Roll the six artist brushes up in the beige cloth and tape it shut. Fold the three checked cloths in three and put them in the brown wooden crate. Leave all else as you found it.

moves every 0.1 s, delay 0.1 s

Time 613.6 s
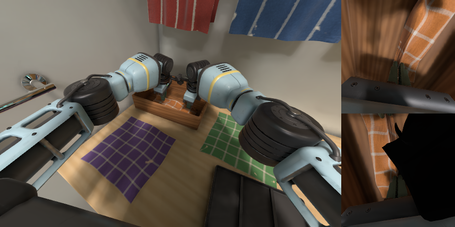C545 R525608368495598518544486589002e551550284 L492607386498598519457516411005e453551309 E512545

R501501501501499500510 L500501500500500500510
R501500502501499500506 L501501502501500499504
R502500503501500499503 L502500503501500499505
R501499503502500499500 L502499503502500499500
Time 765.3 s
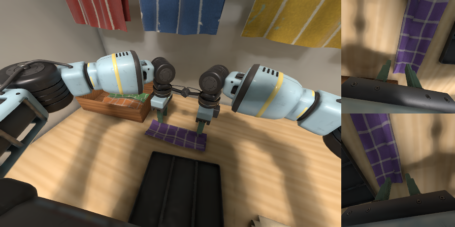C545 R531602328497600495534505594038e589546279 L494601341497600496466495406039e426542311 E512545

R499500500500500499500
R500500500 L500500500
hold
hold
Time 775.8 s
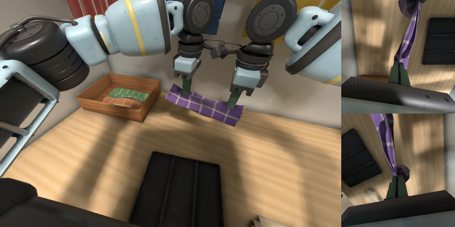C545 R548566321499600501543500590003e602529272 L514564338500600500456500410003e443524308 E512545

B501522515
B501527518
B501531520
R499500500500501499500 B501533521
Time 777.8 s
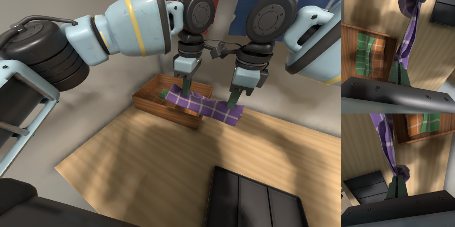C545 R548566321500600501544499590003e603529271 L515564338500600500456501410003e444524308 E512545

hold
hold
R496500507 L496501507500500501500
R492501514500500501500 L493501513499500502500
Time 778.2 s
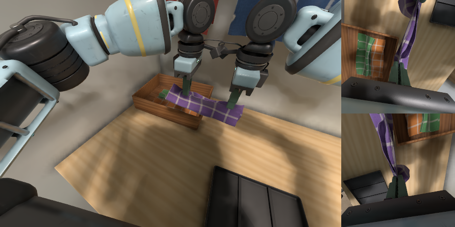C545 R547566322500600501544499590003e602529272 L514564339500600500456500410003e444524308 E512545

R490501517500500502500 L491502517499500502500
R490501517500500502500 L492502516499500502500
R490501517500500502500 L492501516500500502500
R490501517 L491501516500500502500
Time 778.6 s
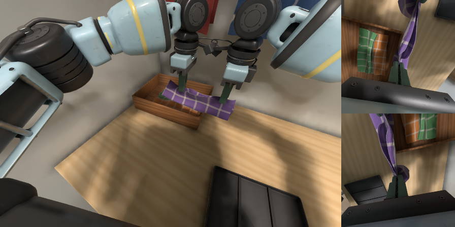C545 R543566330497600500544501590003e595530275 L511565346497600499456498410003e447525308 E512545

R489501516501500502500 L490502515500500502500
R488502515 L489503515499500502500
R488503514 L488503514500500502500
R488503514500500502500 L487502514500500502500
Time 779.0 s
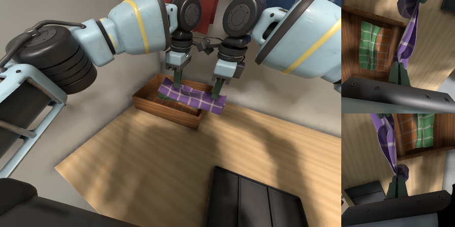C545 R539567336496600501544501590003e590530278 L507566351495600498456495410003e448526308 E512545

R488502515501500502500 L487502515500500502500
R488502515501500502500 L488503515500500502500
R488502514 L488503515500500502500
R488502514501500501500 L488502514500500502500
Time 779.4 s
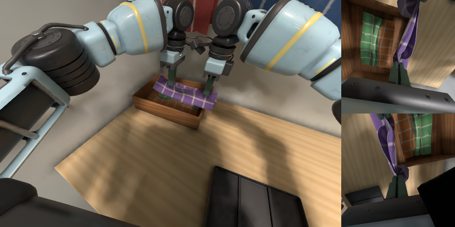C545 R533568343493600501544502590003e580531281 L500567359492600498457494410003e450527308 E512545

R487504513501500502500 L487504512500501502500
R486507512501500502500 L487507511500501502500
R486508511 L486508511500500502500
R486508511501500501500 L487508511
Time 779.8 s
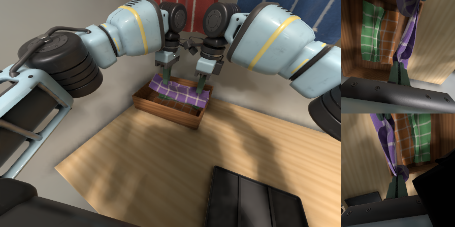C545 R527570348491600503544502590003e572532283 L495569364489599497456493411003e451528308 E512545

R487508510501500502500 L486508511500500502500
R488508510 L487509511
R491512507500500501500 L491512507499500502500
R495516504e496505500 L495516504
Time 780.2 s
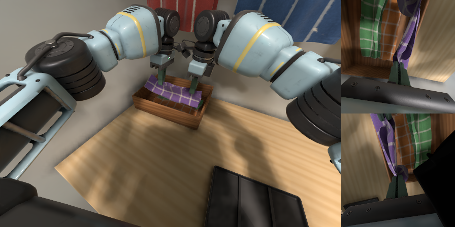C545 R522575352489599503544502590003e565534284 L490573368487599496456491411003e452531309 E512545

R498518503e500502500 L497519502499500501500e501507501
R498518502e499507501 L498518501499500501500
R498517502e500512500 L499517502499500500500
R500518501 L500518502
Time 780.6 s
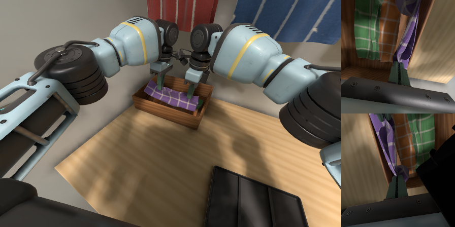C545 R521582353489599503544502590003e565537285 L489581369486599495456489411003e452534309 E512545

R501516502 L501517502
R501515502 L501515501501500500500
R501509501 L501510501
hold
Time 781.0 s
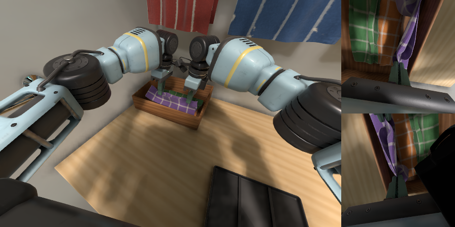C545 R521588354489599503544502590003e565541285 L489587370486599495456489411003e452538309 E512545

R500500500
hold
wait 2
R502503504501500500500 L501503503502500499500
R503506507 L503506506503500498500
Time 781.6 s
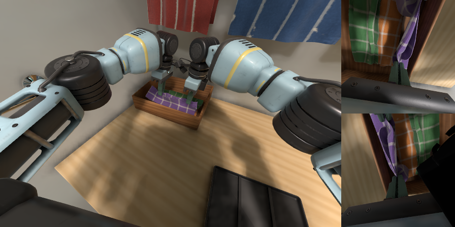C545 R521589354489599503544502590003e564541285 L489587370486599496456490411003e452538310 E512545

R504509509501500500500 L503509508504500498500
R504508509502500500500 L504509509504500498500
R505508509502500499500 L504509509504500498500
R505509509502500499500 L505508509504500498500
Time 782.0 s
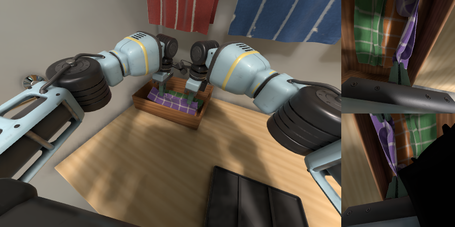C545 R523592357489599506544500590003e562543285 L491591373489599501456496410003e453540310 E512545

R504510510502500499500 L504509510505500498500
R504510510503500499500 L504509510505499498500
R504509510504500499500 L504509510504499498500
R505508510504500498500 L505509509504500498500
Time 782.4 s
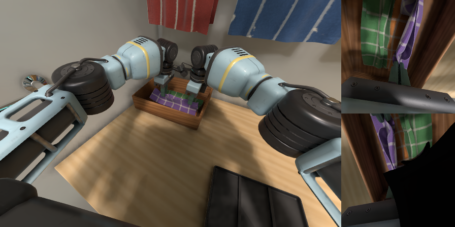C545 R525596362490599509544496590003e559545285 L493595377492599508456504410003e454542309 E512545

R505508509504500498500 L505509509505500498500
R504508509504500498500 L504509510505500498500
R504507508504500498500 L504508509504500498500
R503506507504500498500 L505506508504500498500
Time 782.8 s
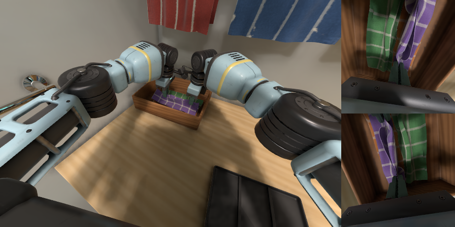C545 R527600366493599515544490589003e557546285 L495599381495599514456511411003e456545309 E512545

R504506507505500498500 L504505507505500498500
R503506507504500498500 L503505507504500498500
R502503504503500499500 L502503505
R500501501 L501501502501500499500
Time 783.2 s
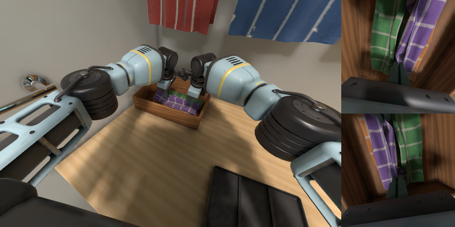C545 R529602368496598520543484589003e558547285 L496601384498598519457517411003e455546309 E512545

hold
hold
hold
hold
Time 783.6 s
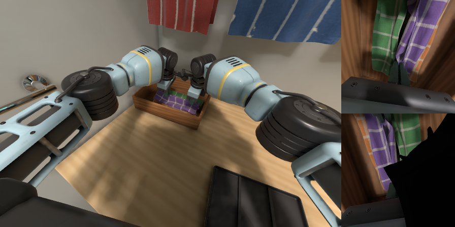C545 R529602368496598521543482588003e559548285 L497601385499598520457518412003e455546309 E512545

hold
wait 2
R502500503501500499500 L502501503501500500500
R503501506502500498500 L503502506503500499500
R504502507502500497500 L504503507503500499500
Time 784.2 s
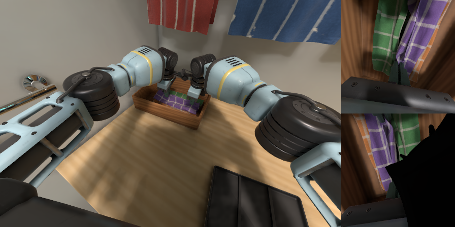C545 R529602370497597523543481588003e558548285 L497601386499598522457519412003e456546309 E512545

R504502507503500497500 L503503507503500499500
R504502507503500498500 L504502507504500499500
R504502507503500499500 L503502507504500499500
R502502506503500499500 L503502506503500498500
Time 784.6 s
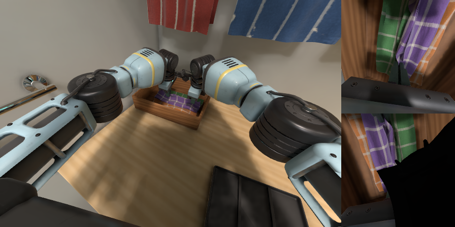C545 R531603373500596527542476587003e555548285 L499602389501596527457524413003e458547308 E512545

R503502505503500498500 L503502506503500498500
hold
hold
R500500501
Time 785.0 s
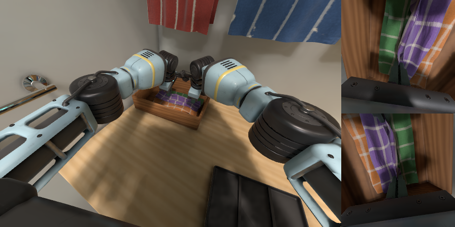C545 R531604374502596529542473587003e555548285 L500603390503596529458527414003e458548308 E512545

hold
hold
R501500501502500499506 L501499502501500499510
R502499503504500499514 L502498504503500499514
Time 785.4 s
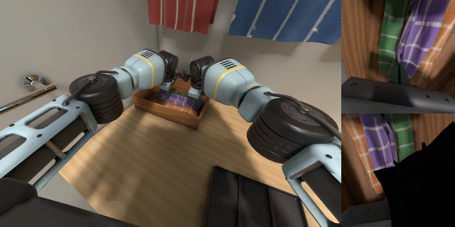C545 R531604374502595530542472586004e555548285 L500603391503595530458528414009e458548308 E512545

R503498505504500499500 L503498506504500498500
R502498505504500499509 L503498506504500498509
R502498505504500498500 L502499505504500498500
R503499505504501498509 L502499505504500498509
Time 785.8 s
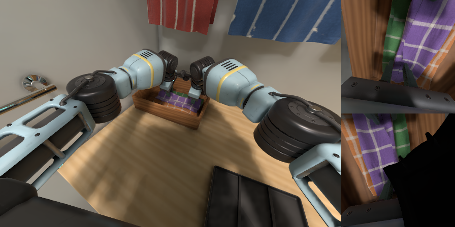C545 R533603376504593536541466584026e559548285 L501602393505593535459534416026e455548309 E512545

R502499505504500498500 L503498505504500498500
R502498504503500499500 L502497504503500499500
R501493501501500500500 L501493501500500500500
R500489498498500501500e500490499 L500489498498500501500
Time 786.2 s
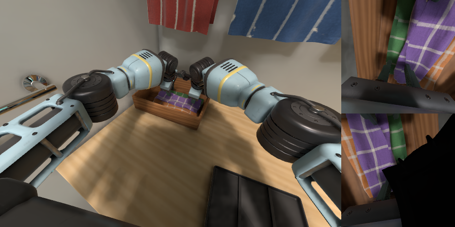C545 R533602378506592540541462583035e560548285 L502600394507592538459538417035e454547309 E512545

R499487496497500502500 L499487496497500501500
R499486495496500502500 L498487496497500502500
R499487495496500502500 L499487496496500502500
R499487496497500501500 L500488496496500502500
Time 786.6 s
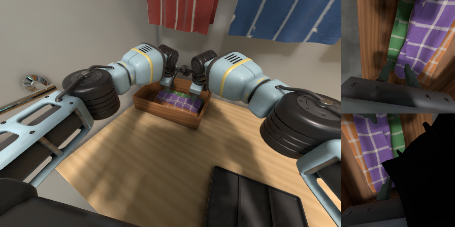C545 R533596376503594535542467585035e559544285 L501595393505594534458533415035e458544309 E512545

R499492497498500501500 L500492497
hold
hold
hold
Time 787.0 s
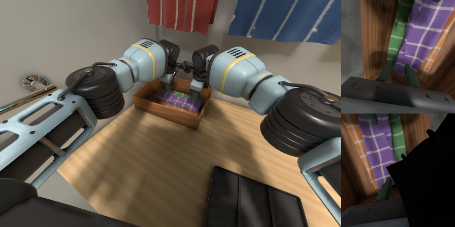C545 R533594375502594533542469585035e559543285 L501593392504595532458531415035e460543308 E512545

R502506501500500499488
R504511501500500498477
R504513501500500498500
R504512501501500498493
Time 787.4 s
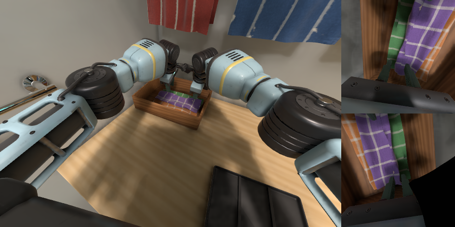C545 R534597376504594533542468585012e558545285 L501593392504595532458531415035e460543308 E512545

R504512501
R503511501501500499500
R502510501
R501509501501500500500
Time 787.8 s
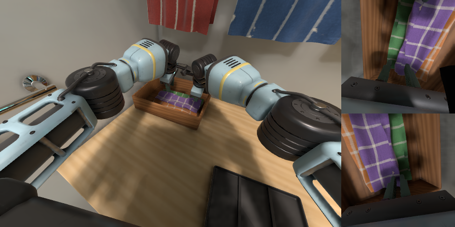C545 R535602376506594534541466585011e559547285 L501593392504595532458531415035e459543308 E512545

R502509502501500500503
R502509502501500499500
R501510501501500499495
R501509501
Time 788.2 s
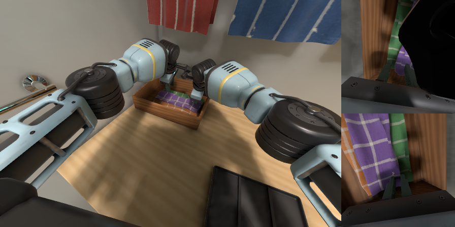C545 R536606377506593536541465584013e559550285 L501593392504595532458531415035e460543308 E512545

R501505501501500500500
hold
R500494499500500500500
R499487498499500500500
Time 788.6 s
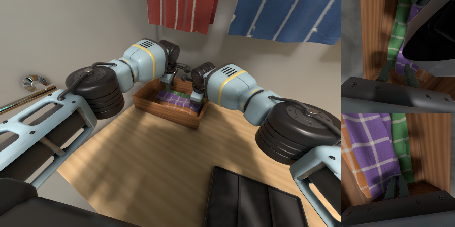C545 R536607377506593536541464584008e560550285 L501593392504595532458531415035e459543308 E512545

R498484498498500501500
R498485498498500501503
R498485498498500501500
R498484498498500501503
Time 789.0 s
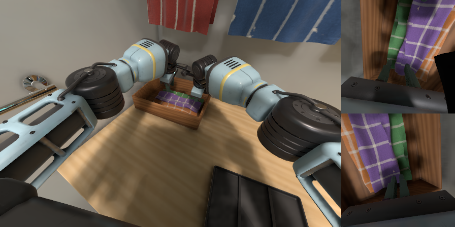C545 R535600376505594534541467585011e559547285 L501593392504595532458531415035e460543308 E512545

R498485498
R499486498499500500500
R499491499
hold
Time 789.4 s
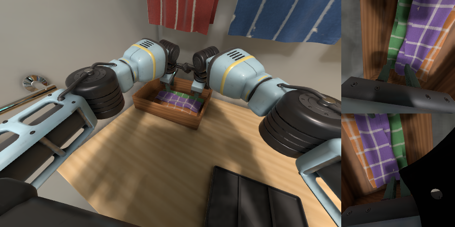C545 R535594375505594533541468585011e559544285 L501593392504595532458531415035e459543308 E512545

hold
hold
L499503501500500500492
L499507501500500500484
L500509501
